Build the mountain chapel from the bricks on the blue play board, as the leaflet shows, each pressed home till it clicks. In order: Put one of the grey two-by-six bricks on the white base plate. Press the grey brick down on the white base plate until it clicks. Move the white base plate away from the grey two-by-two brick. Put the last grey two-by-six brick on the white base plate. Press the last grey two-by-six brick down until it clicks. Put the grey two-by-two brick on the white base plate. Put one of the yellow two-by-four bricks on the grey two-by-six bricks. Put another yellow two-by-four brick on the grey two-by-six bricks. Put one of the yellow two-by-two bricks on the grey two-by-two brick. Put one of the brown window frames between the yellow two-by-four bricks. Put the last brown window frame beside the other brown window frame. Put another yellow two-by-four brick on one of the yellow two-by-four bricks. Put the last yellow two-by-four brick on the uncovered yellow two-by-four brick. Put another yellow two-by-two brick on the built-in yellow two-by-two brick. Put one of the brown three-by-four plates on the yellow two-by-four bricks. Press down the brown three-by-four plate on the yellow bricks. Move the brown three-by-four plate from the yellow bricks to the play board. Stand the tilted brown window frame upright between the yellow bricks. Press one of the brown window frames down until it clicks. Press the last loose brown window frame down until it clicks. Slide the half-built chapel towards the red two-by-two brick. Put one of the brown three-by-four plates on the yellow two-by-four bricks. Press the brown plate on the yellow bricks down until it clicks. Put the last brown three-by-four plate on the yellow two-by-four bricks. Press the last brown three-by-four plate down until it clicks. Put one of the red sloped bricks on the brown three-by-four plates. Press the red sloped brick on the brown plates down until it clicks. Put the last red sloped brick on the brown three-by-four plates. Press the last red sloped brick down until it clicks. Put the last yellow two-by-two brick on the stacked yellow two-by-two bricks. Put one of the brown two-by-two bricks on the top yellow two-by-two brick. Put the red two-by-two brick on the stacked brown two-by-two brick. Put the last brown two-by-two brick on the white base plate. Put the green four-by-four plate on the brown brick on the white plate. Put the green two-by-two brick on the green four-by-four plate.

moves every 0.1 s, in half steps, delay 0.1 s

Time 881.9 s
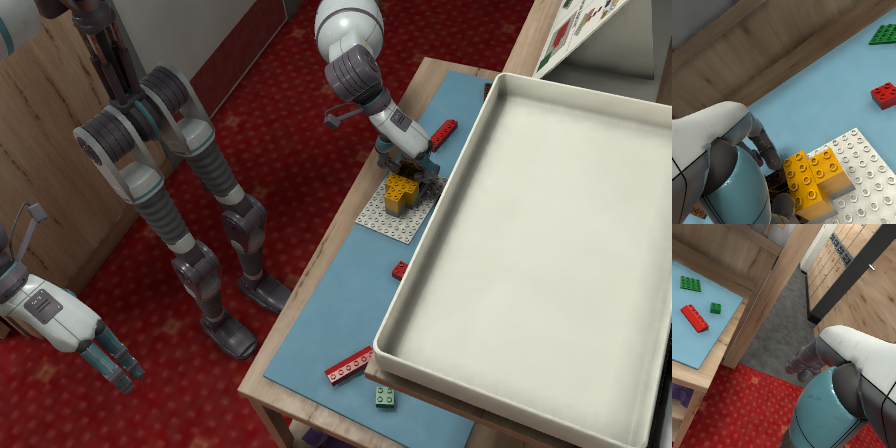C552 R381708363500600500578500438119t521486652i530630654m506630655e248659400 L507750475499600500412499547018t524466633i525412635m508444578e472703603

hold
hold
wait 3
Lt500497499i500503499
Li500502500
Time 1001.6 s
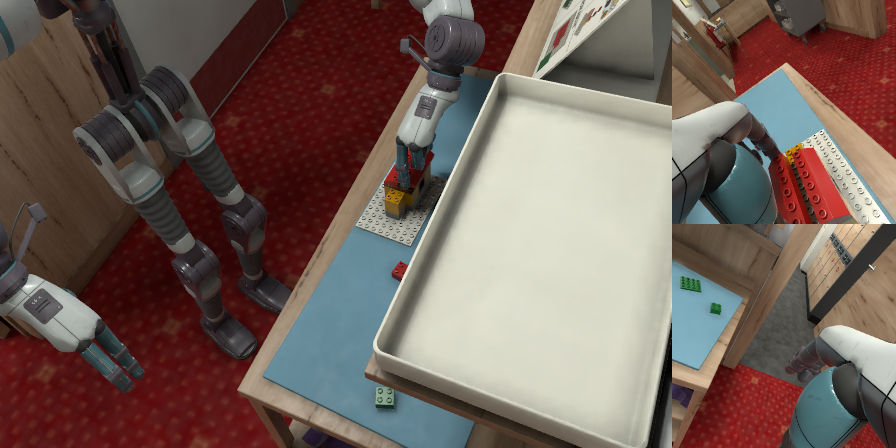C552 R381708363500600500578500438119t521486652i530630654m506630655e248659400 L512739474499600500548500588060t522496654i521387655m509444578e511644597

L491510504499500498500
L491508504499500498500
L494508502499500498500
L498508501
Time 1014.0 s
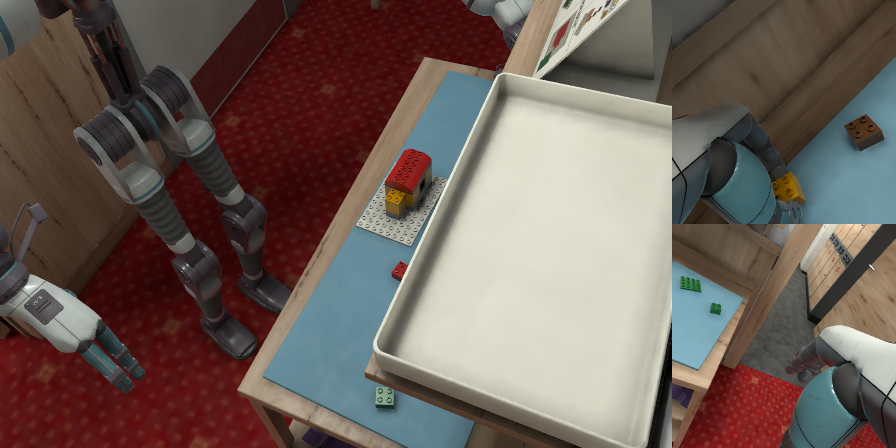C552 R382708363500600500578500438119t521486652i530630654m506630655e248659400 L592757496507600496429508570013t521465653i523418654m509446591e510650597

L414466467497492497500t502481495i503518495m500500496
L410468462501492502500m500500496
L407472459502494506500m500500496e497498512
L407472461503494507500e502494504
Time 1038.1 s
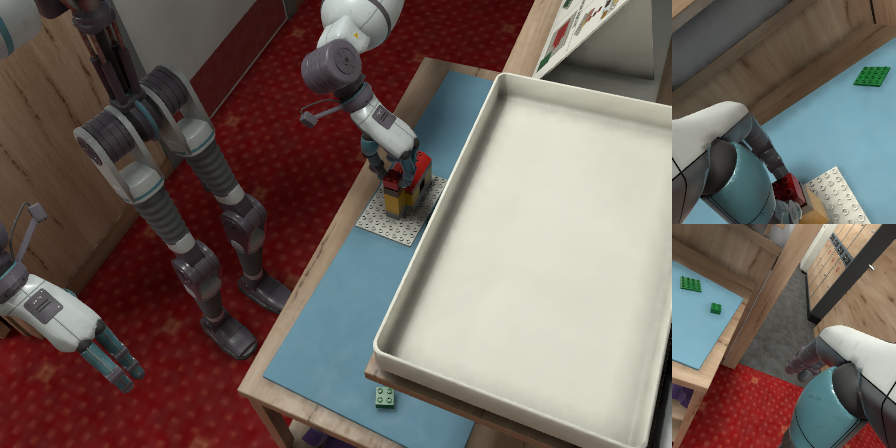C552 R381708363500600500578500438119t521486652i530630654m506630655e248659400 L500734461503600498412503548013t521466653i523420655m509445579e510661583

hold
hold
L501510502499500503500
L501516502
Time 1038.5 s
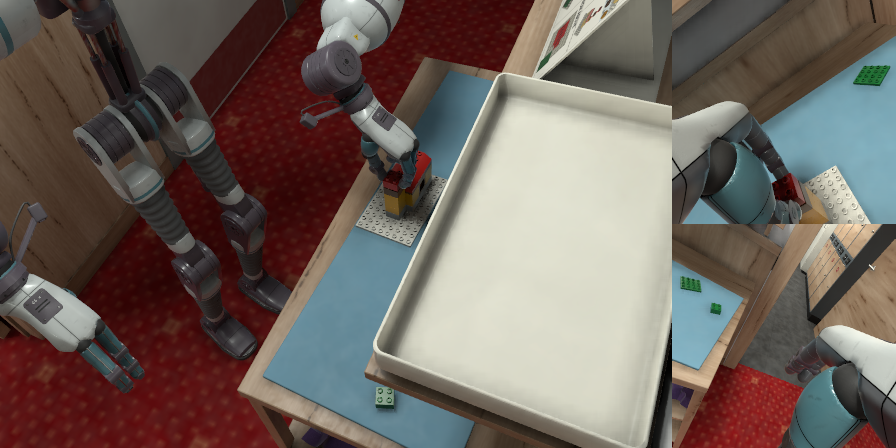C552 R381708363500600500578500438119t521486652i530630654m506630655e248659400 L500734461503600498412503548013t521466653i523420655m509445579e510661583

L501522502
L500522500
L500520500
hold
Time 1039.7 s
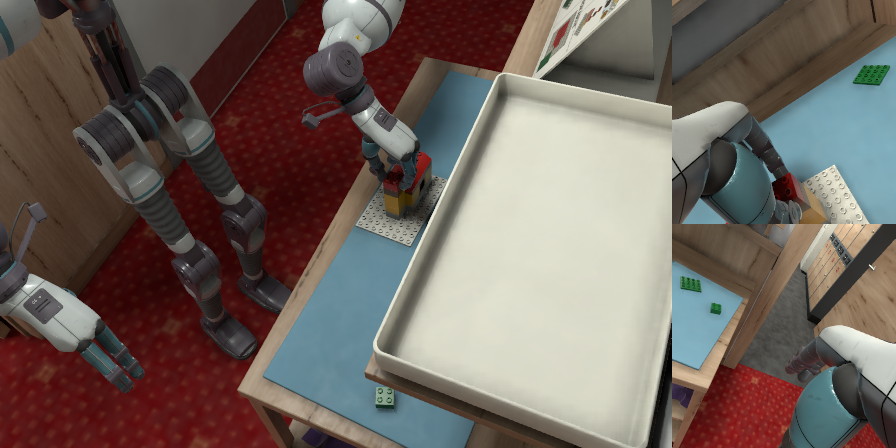C552 R381708363500600500578500438119t521486652i530630654m506630655e248659400 L500735461502600497412503547013t521466653i523420654m509445579e510661584

L500502500t501485496i502514496m500499500
L500498500t501495499i501505499
L500496500t500501500i500499500m500501500
L500494500m500501500
L500492500
L501490502t500501500i500499500
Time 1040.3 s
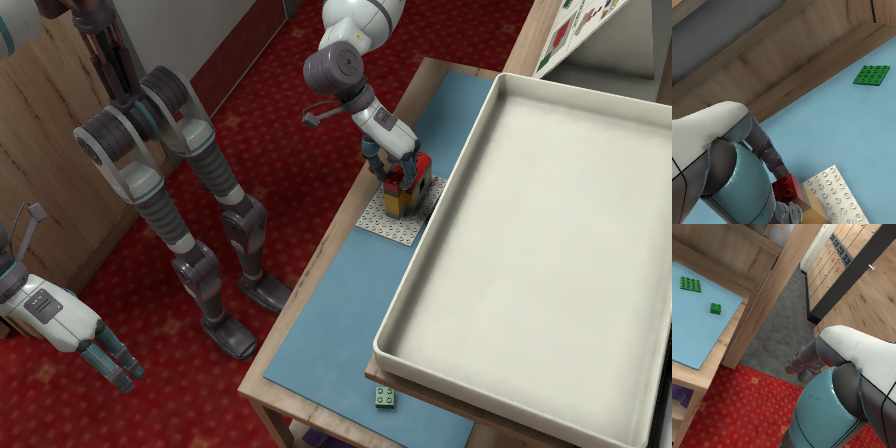C552 R382708363500600500578500438119t521486652i530630654m506630655e248659400 L500735461501600497412502547016t521468653i523419655m509445579e510661584

L504478505500498500500t500503500i499497500
L514466512500496500500t500507500i499492500m500500504
L538470527500492500500i499492500m500500507
L558482545501490502500t500504500m500499509e497466549
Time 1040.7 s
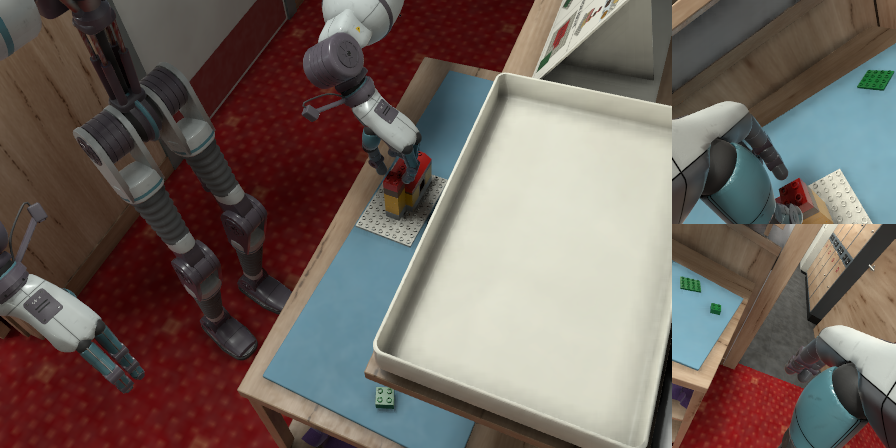C552 R381708363500600500578500438119t521486652i530630654m506630655e248659400 L501730462502600497411503546021t521471653i523415655m509446580e511659586

L574498558501490502500m500500508e493464560
L580508562500490500500m499500506e487470562
L581520563502490499500m499500504e484476559
L580524562502490499500e483478553
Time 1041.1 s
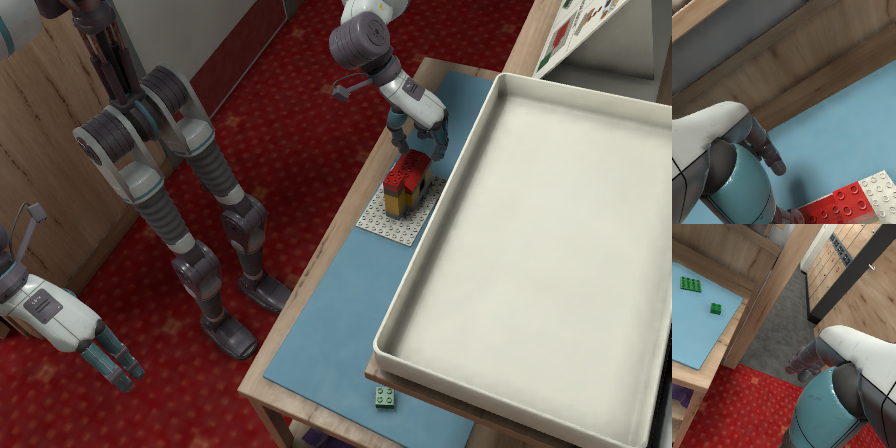C552 R381708363500600500578500438119t521486652i530630654m506630655e248659400 L518729475501600498408502538027t521475653i522409655m509446591e508651601

L580526562500490500500m500500502e483480548
L578526562500490500500
L580524562500490500500
L581524559500490500500
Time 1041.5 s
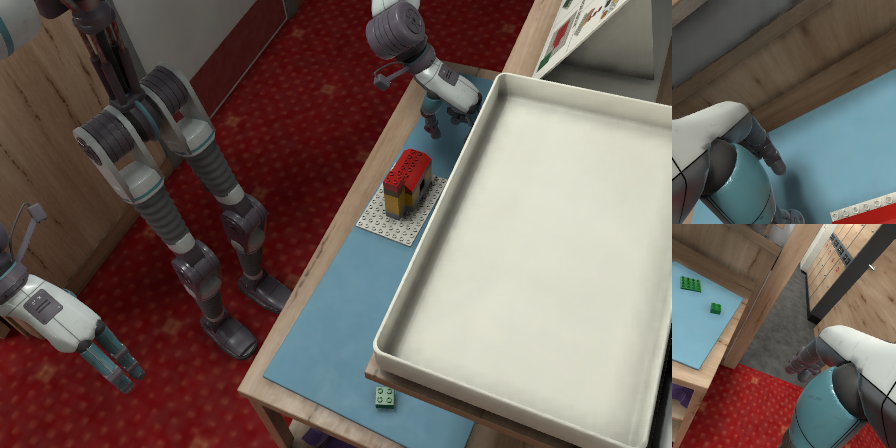C552 R381708363500600500578500438119t521486652i530630654m506630655e248659400 L536734489501600499405501531028t521475653i522409655m508446593e505647610

L581524559500490500500
L581526559499490498500e491486521
L583524558501490497500
L583522558501490497500
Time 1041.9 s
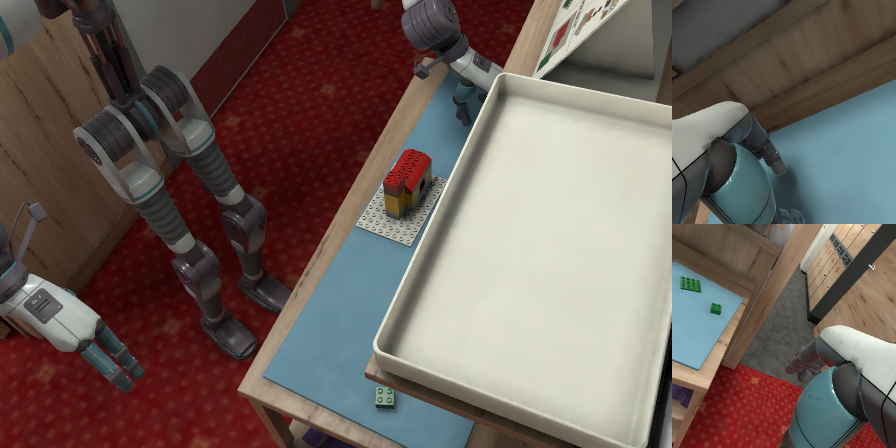C552 R381708363500600500578500438119t521486652i530630654m506630655e248659400 L551739500501600499403501525028t521475653i522409655m508446593e503645614

L583524558500490500500
L583524558500488500500
L585522557499488498500
L582522556501490497500e503498497
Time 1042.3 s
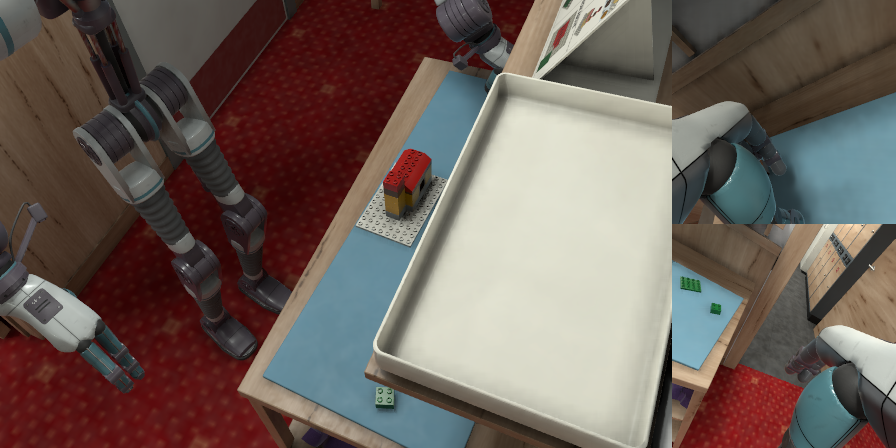C552 R381708363500600500578500438119t521486652i530630654m506630655e248659400 L572745514501600499401501516028t521475653i522409655m508446593e502645616

L579522553501490497500
L575520549499490498500
L558520540499492498500
L543516530501494497500
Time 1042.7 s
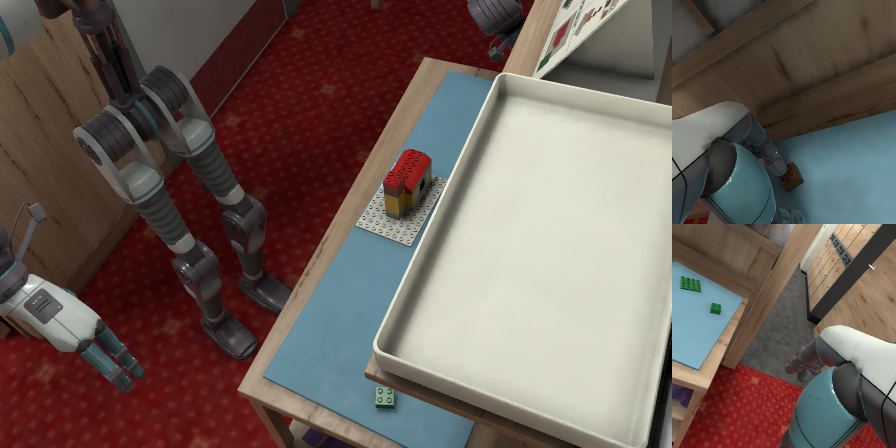C552 R381708363500600500578500438119t521486652i530630654m506630655e248659400 L587749524501600500401501510028t521475653i522409655m508446593e502645615

L523510514
L509502505
L500500500500500500500
hold
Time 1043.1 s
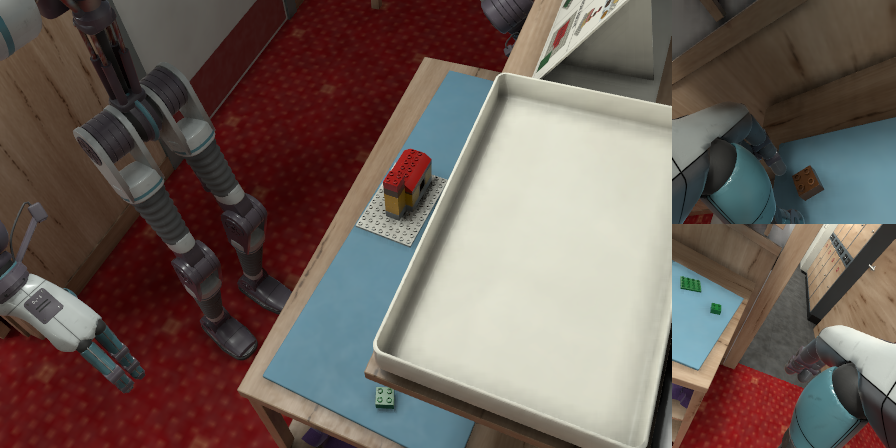C552 R382708363500600500578500438119t521486652i530630654m506630655e248659400 L593751528502600500400502508028t521475653i522409655m508446593e503646614

hold
L506510489499498498500
L513520479
L518528475
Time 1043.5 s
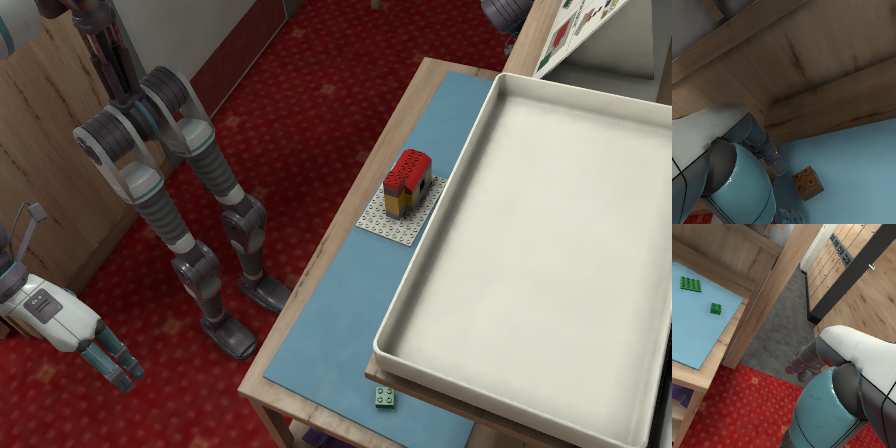C552 R381708363500600500578500438119t521486652i530630654m506630655e248659400 L593752528502600500400502507028t521475653i522409655m508446593e503647613

L520528476
L513528486
L505524496e506508482
L500514500
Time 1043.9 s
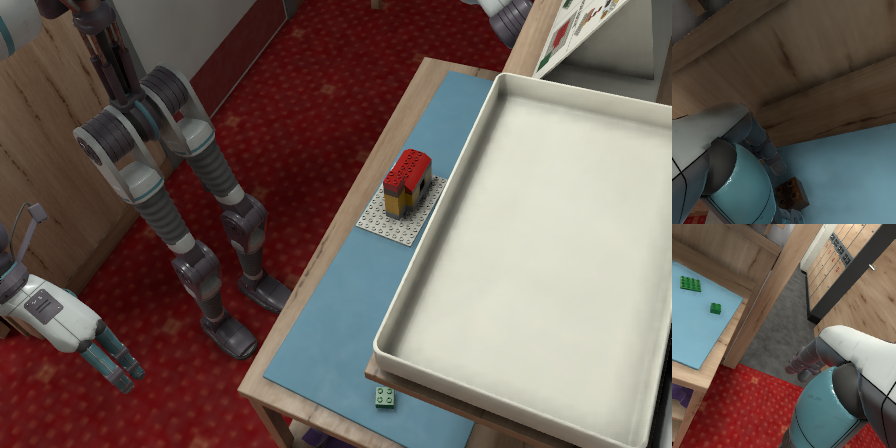C552 R382708363500600500578500438119t521486652i530630654m506630655e248659400 L597758523502600500400502507028t521475653i522409655m508446593e505652606

hold
hold
hold
L500500500t500498500i500502500
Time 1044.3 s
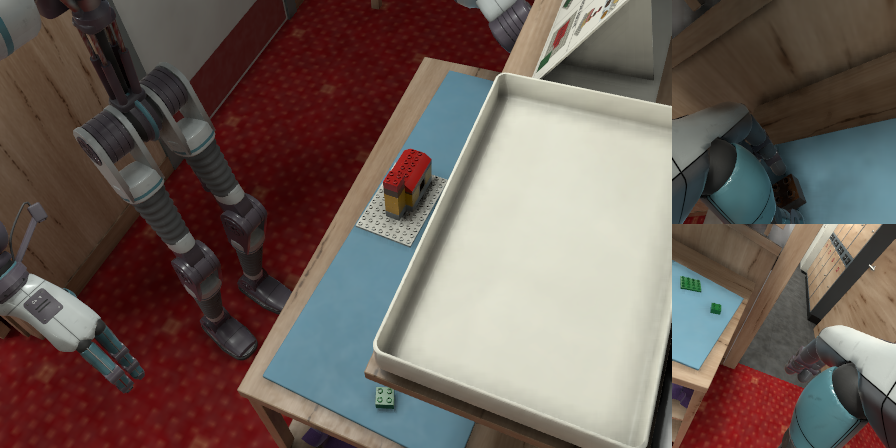C552 R381708363500600500578500438119t521486652i530630654m506630655e248659400 L597759523503600500400503507028t521475653i522409655m508446593e506652605

Lt500495500i500505500
hold
Lt500496500i500505500
Lt500496500i500505500
Lt500496500i500505500
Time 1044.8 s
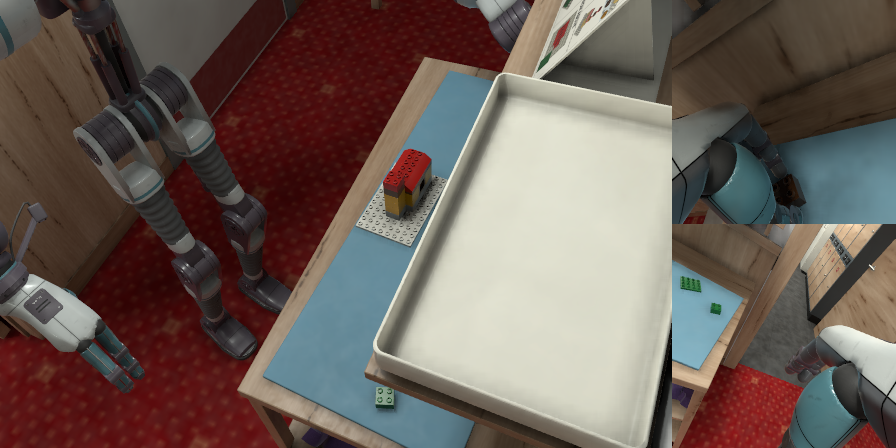C552 R381708363500600500578500438119t521486652i530630654m506630655e248659400 L597759523503600500400503507020t521471653i522414655m508446593e505652605

Lt500496500i501505500
Lt500496500i501505500
L498498501t500498499
L490484496t501490498i501511497m500500497
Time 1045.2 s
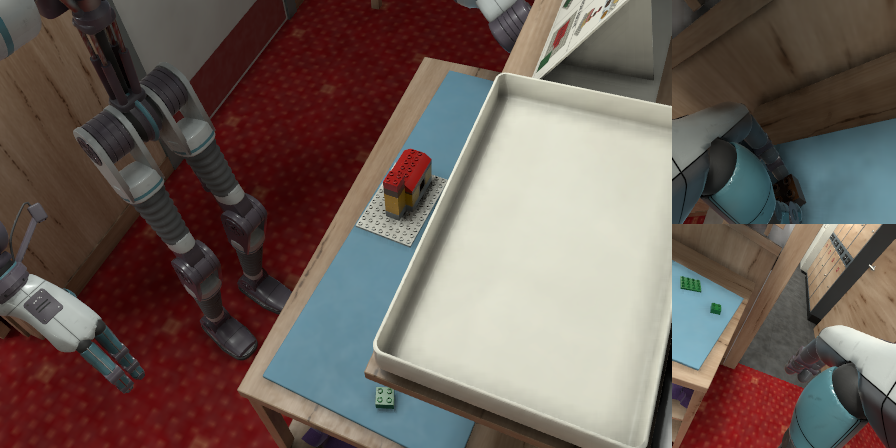C552 R381708363500600500578500438119t521486652i530630654m506630655e248659400 L597759523503600500400503507015t521467653i523418655m508446593e505652605

L476470489500502500500t502483495i503517494m500501496
L452460475500506500500t502480495i503519494
L431460464501508502500t502479494m500500496
L417460459501508502500m500500496
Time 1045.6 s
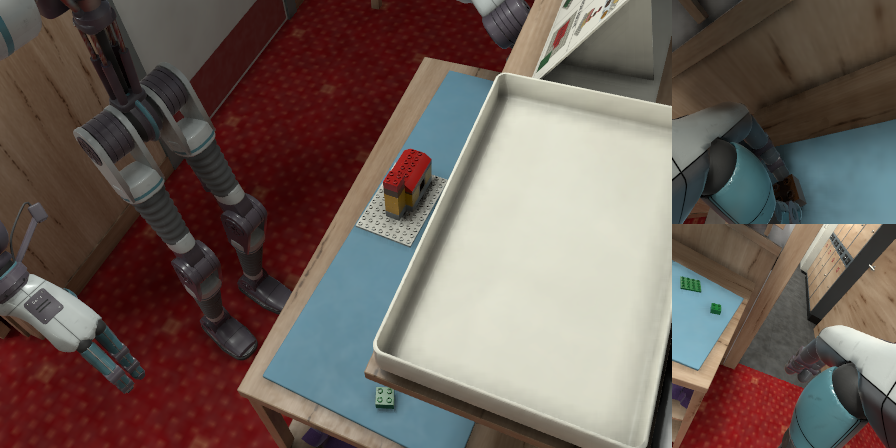C552 R382708363500600500578500438119t521486652i530630654m506630655e248659400 L589753519503600499400503509013t521466653i524420654m508446589e504648610

L411462455501510502500t502480495m500500496e496482517
L409464454501510502500i502519494m500500496e497484514
L406466453501508502500e498490510
L406466453501508502500i503519494m500500496e500494504
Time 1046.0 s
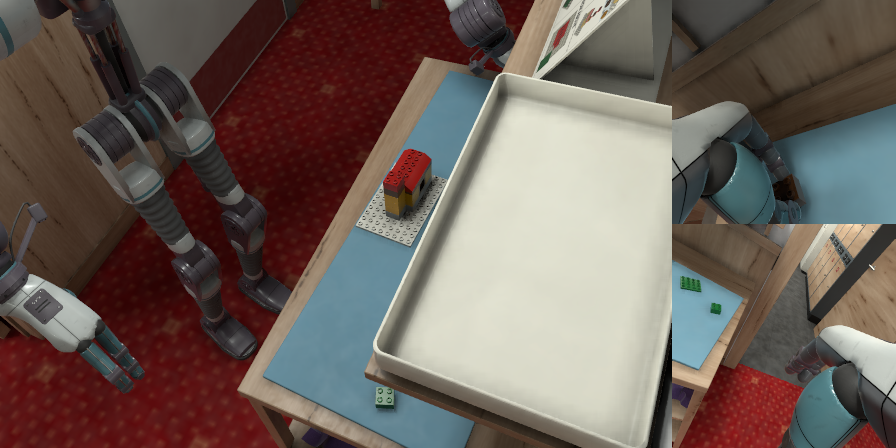C552 R381708363500600500578500438119t521486652i530630654m506630655e248659400 L573746511503600499401503515012t521466653i523420655m509446585e503646613

L408464452501510502500e500494500
L408464452501510502500t503480495m500499497e502498495
L409462449500508500500e506500489
L409466449501508502500
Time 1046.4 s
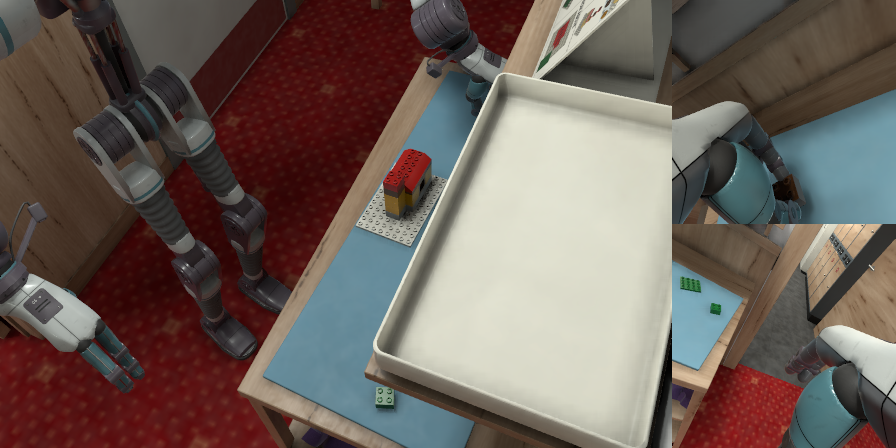C552 R382708363500600500578500438119t521486652i530630654m506630655e248659400 L553737500503600499402503522013t521466653i524420655m509446581e503645614

L413460448501508502500m500499499
L413458448501508502500
L412460446501508502500
L415458447501506502500e519508457
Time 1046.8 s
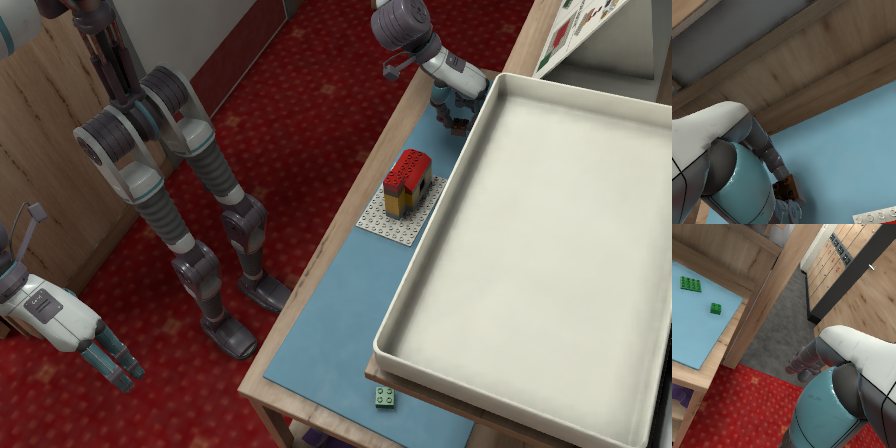C552 R381708363500600500578500438119t521486652i530630654m506630655e248659400 L533729489503600499404503527013t521466653i524420655m509444579e505646610

L416456444501506502500e522506449
L416454444501506502500e522510443
L416456444501506502500e521514437
L416462444503508501500e522518428
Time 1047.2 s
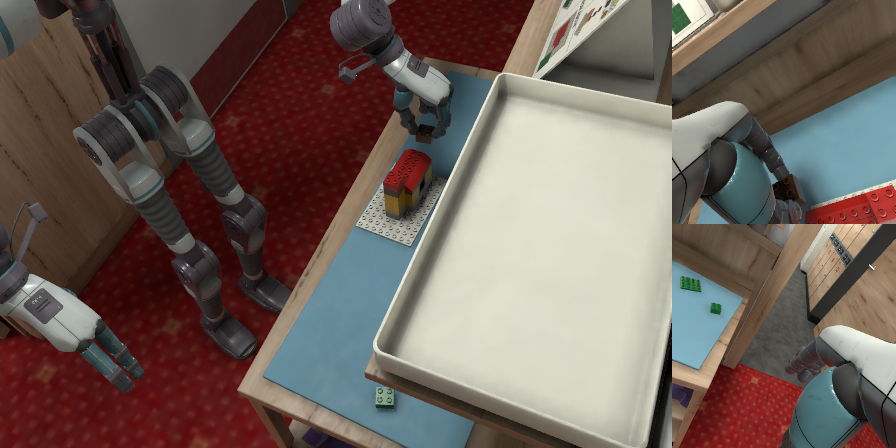C552 R381708363500600500578500438119t521486652i530630654m506630655e248659400 L515720478502600499405503532013t521466653i524420655m509444579e509648600

L416472440502508499500e520522420
L416498440500508500500e514532416
L420528445501510502500e508542421
L434564456501510502500e498550438
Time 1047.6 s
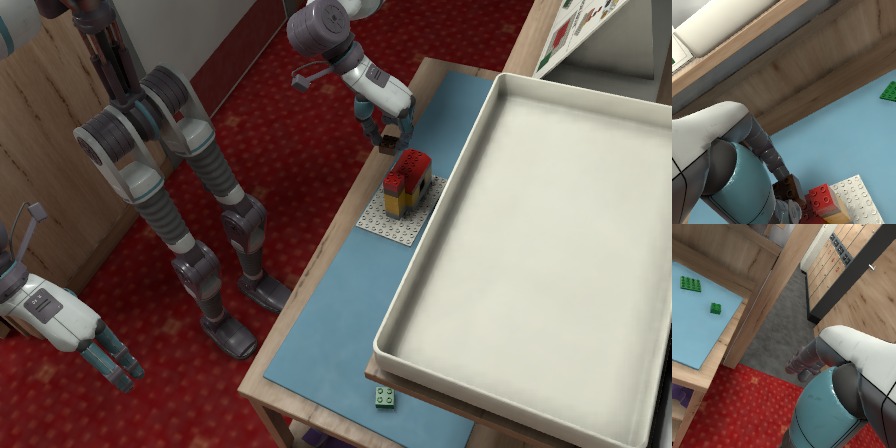C552 R381708363500600500578500438119t521486652i530630654m506630655e248659400 L497714465503600499407503537013t521466653i524420655m509444579e513653583

L453584466500510500500e488552457
L469598478500510500500e484550477
L477606488498510501500e483548490
L487600495498508501500e484542498
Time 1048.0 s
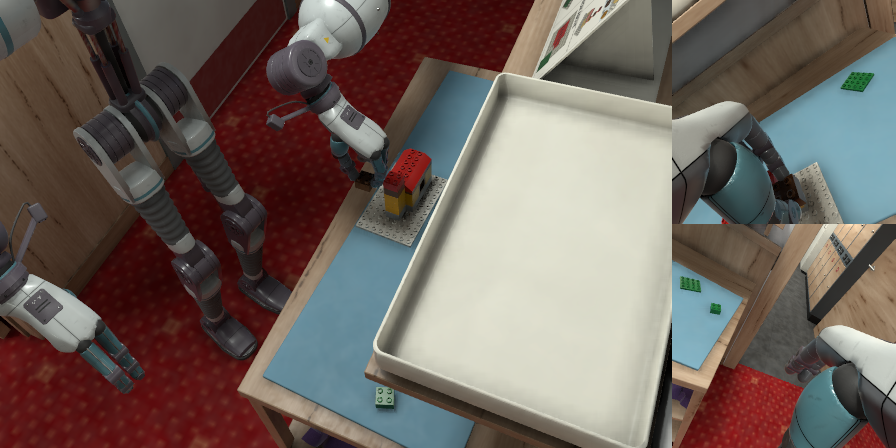C552 R381708363500600500578500438119t521486652i530630654m506630655e248659400 L485731457502600500410502544013t521466653i524420655m509444579e511664572

L494590496498506501500e484534503
L497570499498504501500e486524504
L501550502497504499500
L501528502
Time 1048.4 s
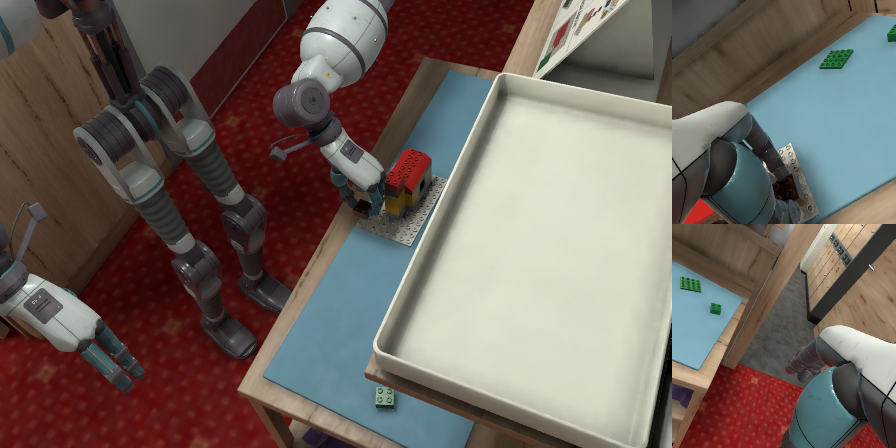C552 R382708363500600500578500438119t521486652i530630654m506630655e248659400 L483750456501600499412502548013t521466653i524420655m509444579e508672571

hold
L502498499500500500500
L501500502
hold
